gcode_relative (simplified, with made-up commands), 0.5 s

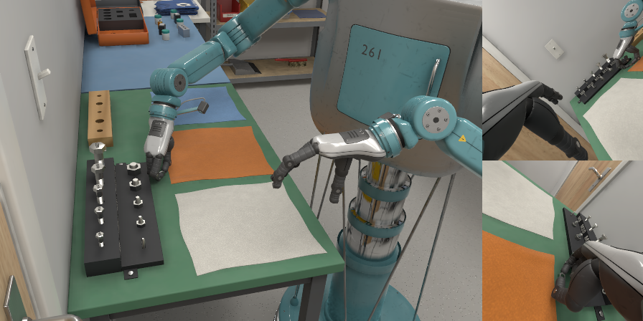R 397 -385 816, 0 0 -100, 90 43 0, 2, tips 18 34 106, 18 58 108, 6 43 68. L 407 10 983, 32 -27 -91, -69 59 -42, 96, tips 15 12 123, 21 -106 124, 4 -106 125. Base. Camera 971 322 1430, -66 -54 -53, -65 76 4

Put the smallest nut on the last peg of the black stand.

T1 G91 G1 X0.4 Y-0.6 Z14.8 A0.0 B0.0 C0.0 S0.1
T1 M100 (middle) 0.1 1.0 -2.1
